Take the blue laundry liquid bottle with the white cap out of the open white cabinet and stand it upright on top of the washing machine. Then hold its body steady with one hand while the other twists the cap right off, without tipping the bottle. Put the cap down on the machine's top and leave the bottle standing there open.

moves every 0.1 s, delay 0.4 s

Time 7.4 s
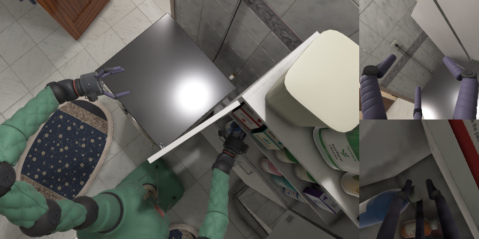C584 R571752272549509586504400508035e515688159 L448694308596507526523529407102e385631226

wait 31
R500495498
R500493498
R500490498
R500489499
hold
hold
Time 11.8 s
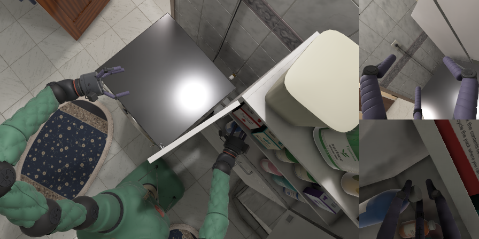C584 R571750272549509586504400508036e515686158 L448694308596507526523529407102e385631226

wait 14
R492498492 L500498498511501503500
R484497485 L500498498523502506500
R475497478 L500498498538503510500
R469494473 L499498497549503513500
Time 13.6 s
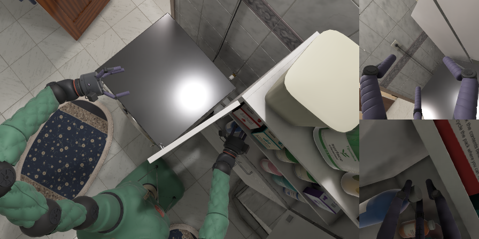C584 R571750271549509586504400508036e515686158 L448694308596507526523529407102e385631226

R463489467 L499498497556504515500
R457484462 L500498498558504516500
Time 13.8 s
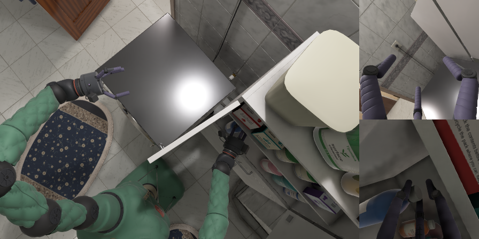C584 R570750271549509586504400508036e515686158 L448694308596507526522535409102e385631226

R451481460501499500500e481469473 L500498498559504516500
R446482460501497500500e481470473 L500498498559504516500
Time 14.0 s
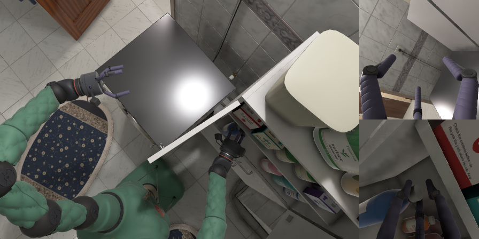C584 R564750266549509586504400508035e512682154 L448694308596507525515563424102e385632226

R443486461501494500500e486471476 L500498498559504516500
R440491464500492500500e488474480 L500499498558504516500
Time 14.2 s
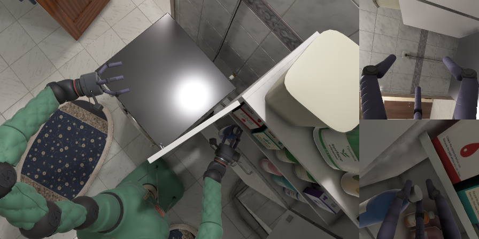C584 R559748261550509586504400508035e511680152 L448694308596507526509581443102e385632226

R438495466500490500500e489480483 L500498498559504516500
R437497467501489499500e488483482 L500498499559504516500
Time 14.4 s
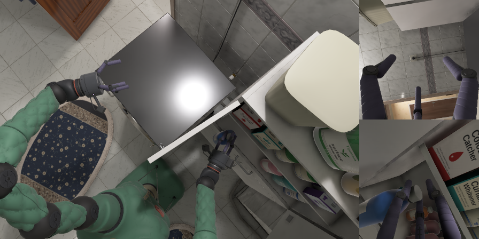C584 R550745255549509587505400508035e507674147 L448694307596507526500597474102e385632225

R436497467501488499500e492485488 L500498498559504516500
R436498467501488500500e493486491 L499498498559504516500
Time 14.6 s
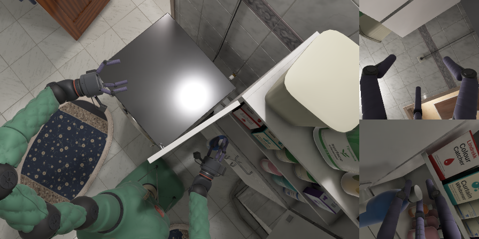C584 R540743248546509588504400508035e504669143 L448694307596507526490599509102e385633225

R436498468500488500500e490487490 L500498498559504516500
R435498468501487500500 L500498498559504516500
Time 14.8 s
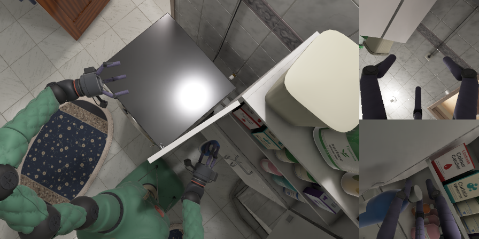C584 R530743243541509591504400508035e502665139 L448694308596507526482589543102e385633225

R435498467501487500500 L500498498559504516500
R434498467501487500500 L500498498558504516500
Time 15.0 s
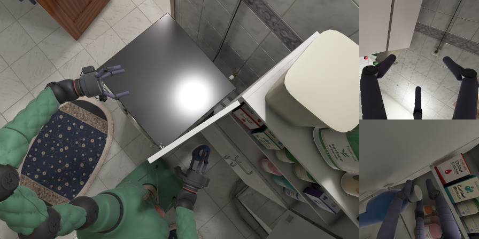C584 R519743237535509593503400508035e500662137 L448694308596507526476566571102e386634224

R434498469500488500500e487492503 L500498498558504516500
R436498474500488500500e486493509 L500498498556504515500
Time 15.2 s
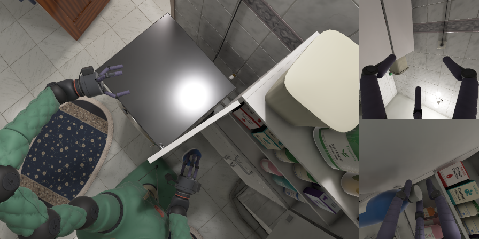C584 R506743231527509596502400509035e497659134 L448694308596507526473527593102e386635223

R445499483500490500500 L500498499544503512500e503510495
R456499493501493500500 L499498499530502508500e505518489
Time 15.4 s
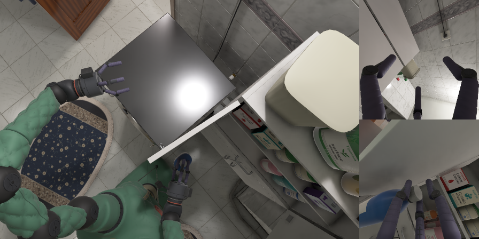C584 R497743226521509597502400509035e496658133 L448694307596507526474500597102e386635223

R463499499501495500500 L499498498520502506500e507525484
R467498502501496500500e478499515 L500498497516501505500e509533480
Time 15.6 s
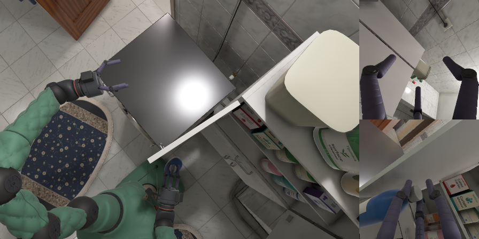C584 R483743220513509599501400509036e492656133 L448694307596507526479457588102e386636222

R463498511500496500500e472498520 L500500497513501505500e508529483
R457497525500497500500 L499503498509501507496
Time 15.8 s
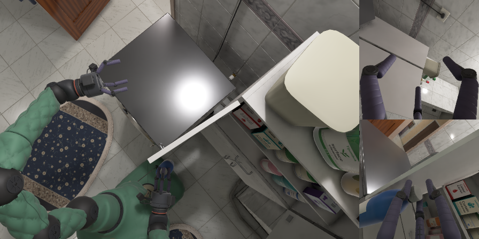C584 R475743219509509599501400509036e489655135 L448694308596507526484439577102e387639221

R454498539 L498508498506502511500
R455498549 L496511498506503515493e501501497
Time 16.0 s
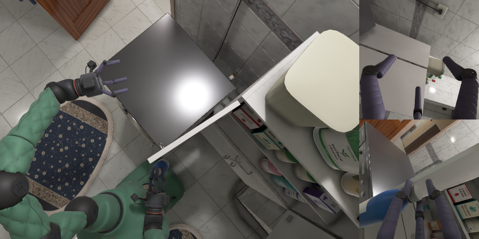C584 R469743220506509599500400509036e485655137 L448694308596507526486431571102e388644217

R463498555 L496514497507504518500e501500497
R472497560 L496515497508504521490e502501494
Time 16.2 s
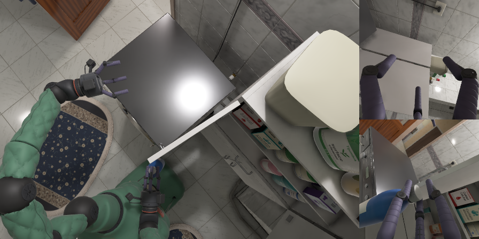C584 R463743223504509600500400509036e480655141 L448695307596509525489426566102e389648215

R484497563 L496516497508504522500e501497496
R494497566500500500500 L495516497508504523500e501496496
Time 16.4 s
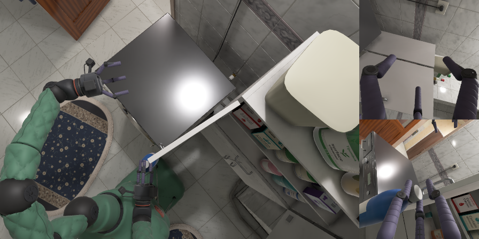C584 R457743229504509600500400509036e475655144 L447696307596514525494424564102e390648215

R502498567500501500500 L494516498508504523497
R507497568 L494516498508505523494
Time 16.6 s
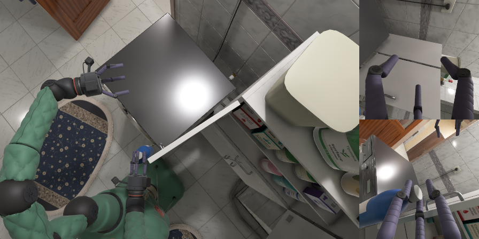C584 R449743242504509600500400509036e467658151 L446700307594526523507420560091e390648213

R510497567500501500500 L494516498508505523500
R511497567500501500500 L494516497508505523497
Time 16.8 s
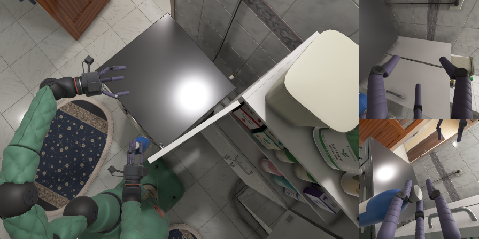C584 R448743250504509600500400509036e466659154 L446702307591534522516419557091e390647213

R511500561 L494516497508504523500
R510505551500501500500 L494516497508504523497
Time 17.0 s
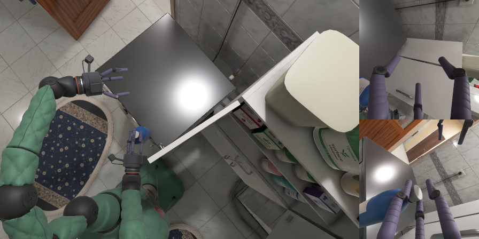C584 R448743265505509600500400508036e466664163 L445706307585548522531420551085e390646211

R508510534 L494516498509504523500
R506513517 L493515498509504523497
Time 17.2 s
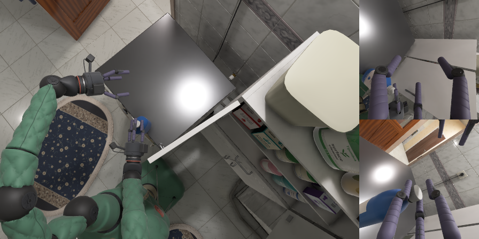C584 R450743277505508599501400508036e466667168 L444709307579558522544423546082e390645211

R504513505 L493515498508504523500
R503512499 L494515498508504522497
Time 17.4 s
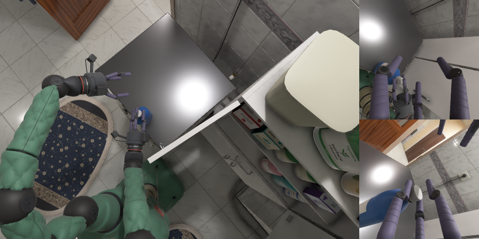C584 R451744287506509599501400508036e467671174 L443713307571567523555428542079e390644209

R502507499 L494515498508505522500
L494515498508505523497
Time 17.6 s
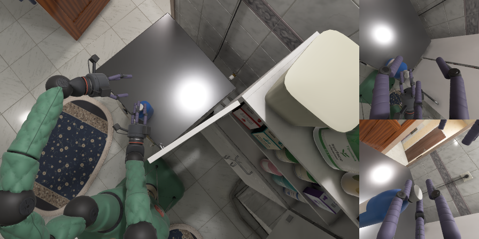C584 R452746291506509599501400509036e467673176 L442715307564573525563432538077e390644209

R500501498 L493515499509504523500
L493515499509504523500
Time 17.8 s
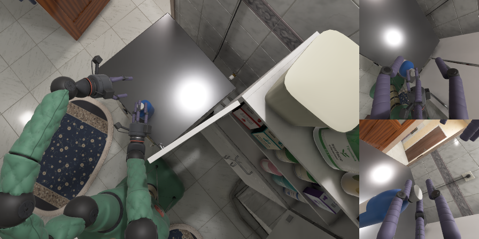C584 R452749292506509599501400509036e467676178 L440719307552581528575441532072e391643208

L494514499508504522497
L494512499507504520500
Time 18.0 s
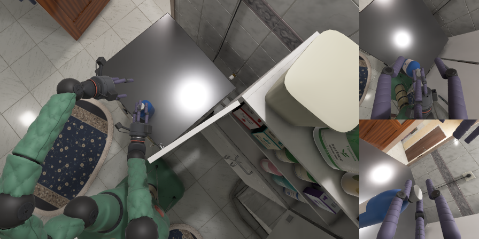C584 R452750292506509599501400509035e467677178 L439722307542586530583450527069e391643208

L495510499506503517500
L496507499505502513500
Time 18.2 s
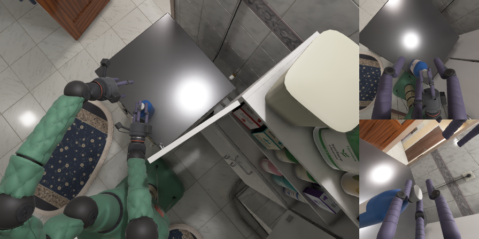C584 R452750292506508599501400508035e467677178 L438725307531589534589461522069e391643208

L498503499504501508500
L499500499502501504500
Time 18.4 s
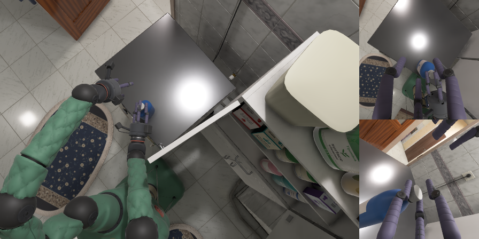C584 R452750292506508599501400508035e467677178 L438727307523590536593469520066e391644208

hold
hold
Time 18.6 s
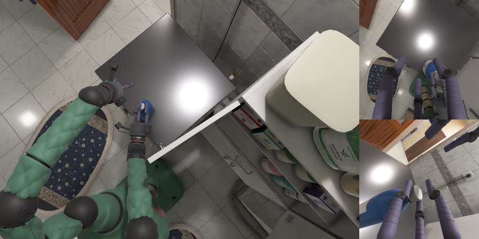C584 R452750292506508599501400508035e467677178 L437729307513591540596479516066e392645208

hold
hold
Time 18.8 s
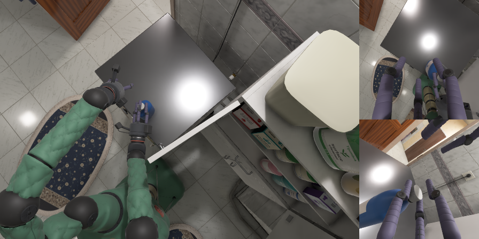C584 R452750292506508599501400508035e467677179 L436729307510591541597482516066e393645208

L499498497
L499497497
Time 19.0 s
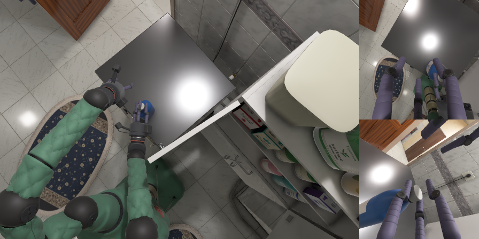C584 R452750292506508599501400508035e467677179 L436729307510591541597482515066e393645208

hold
L500497497
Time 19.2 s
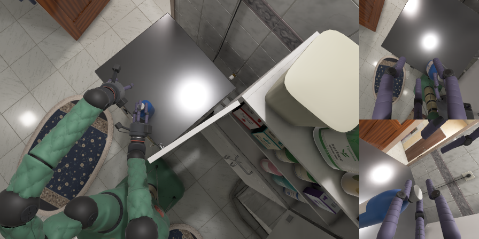C584 R452750292506508599501400508035e467677179 L436729307510591541597482515066e393645208

hold
hold
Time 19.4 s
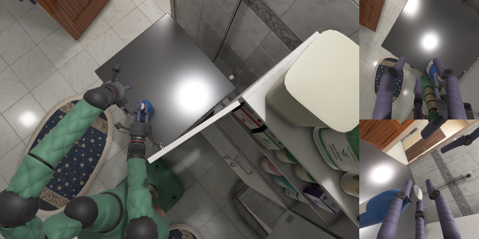C584 R452750292506508599501400508035e467677179 L436729307510591541597482515066e393645208

hold
hold
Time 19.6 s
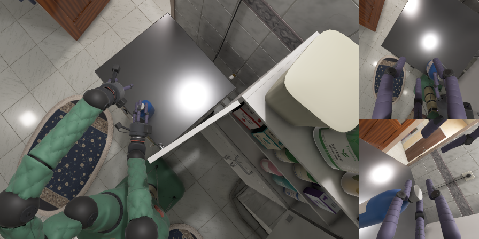C584 R452750292506508599501400508035e467677179 L436729307510591541597482515066e392645208

R500501498500500500523
hold
hold
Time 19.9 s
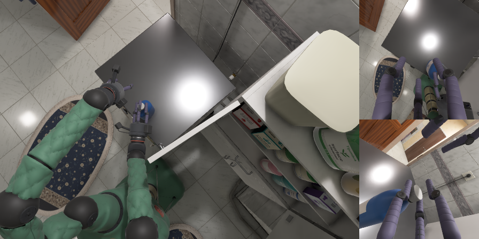C584 R452750292506508599501400508035e467677179 L436729307510591541597482515066e392645208

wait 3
R500498497500500500503
R500498490
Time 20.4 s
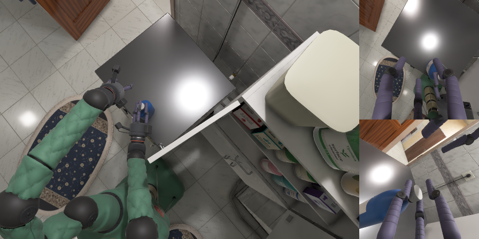C584 R452750292506508599501400508039e467677179 L436729307510591541597482515066e392645208

R499497480500500500505
R498497467 L502499496499502501500
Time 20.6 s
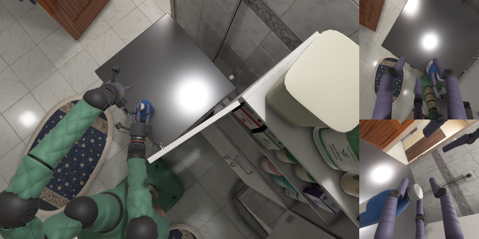C584 R452750292506508599501400508059e467677179 L436729307510591541597482515066e392645208

R497499457500501501511 L505500494497505502500
R499511456499501507500 L508503490495508503500
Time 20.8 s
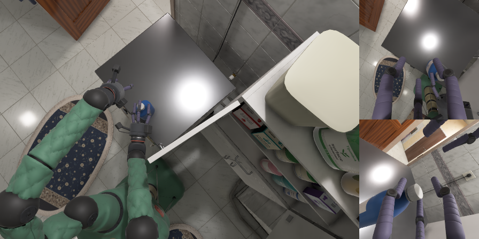C584 R453750292506508599501400508062e467677178 L436729307510591541597482515066e392645208

R501524463498502513512 L511504488493511504500
R503536476497503518500 L513506485491514505500
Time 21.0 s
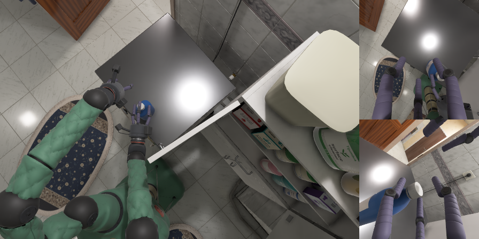C584 R452750288506509599501400509067e467675176 L436729307510591541597482515066e392645208

R504543488497503520509 L515507483490516506500e508503514
R505546495497504521500 L516508482490517506500
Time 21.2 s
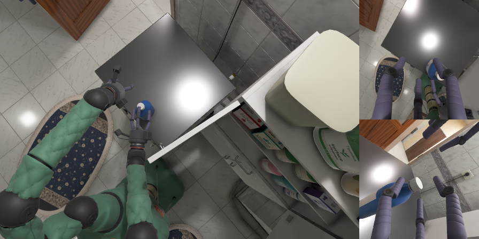C584 R452750283506509599501400509075e467674174 L437729306510591539598483513066e393645208

R505546497497503522506 L516508481489518507500
R504542498497503520500 L516507480489518507500
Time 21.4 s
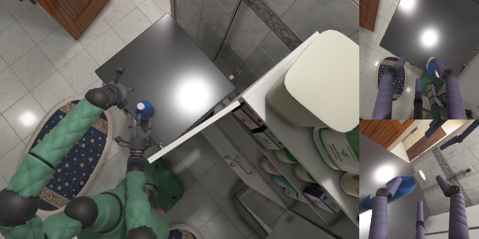C584 R452753276507510599507401510085e467673172 L439730304510593535599486508066e393645210

R504537498497503518500 L516507481489517507500
R503529498497502514503 L516507481489517506500
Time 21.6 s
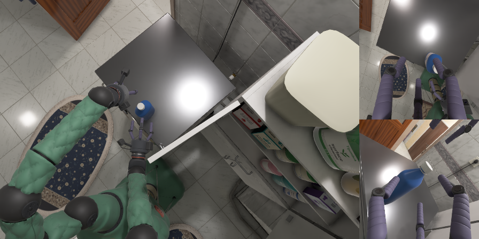C584 R453763273507514599522403512094e467680175 L442732301510596527600491497066e395645213

R502520498498501510500 L516508481489517506500
R501511499499501506500 L514511483491515505500
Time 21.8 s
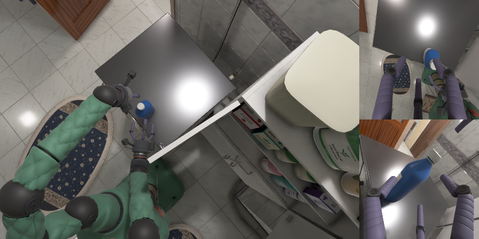C584 R454771273507516598535407513099e468685177 L444734298508598520599494487066e397645216

R500504499 L511515486492512505500
L507517490495508503500
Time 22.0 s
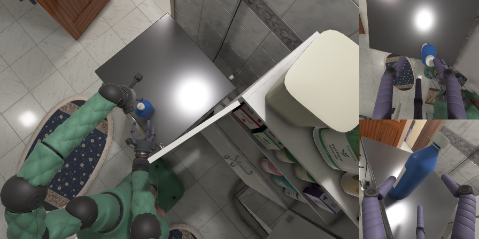C584 R454778273507519598545412514101e468689178 L447735295506599513597497477066e399646219

L503517495
L501511498
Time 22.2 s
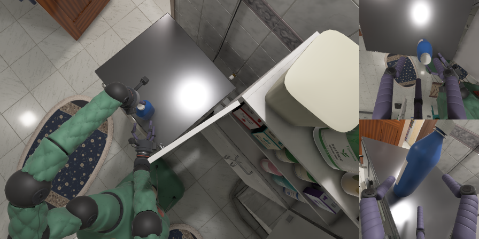C584 R455781273507520598550414514102e469691179 L450737292503600506595499468066e401646221

hold
hold
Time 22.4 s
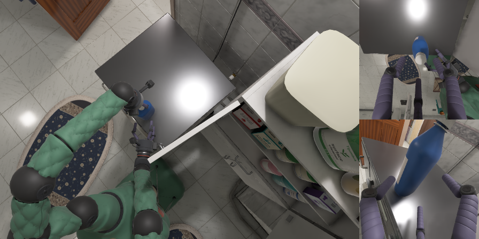C584 R455782273507520598551415514102e469691179 L452739290501600503593500462066e402647223

hold
L499505499
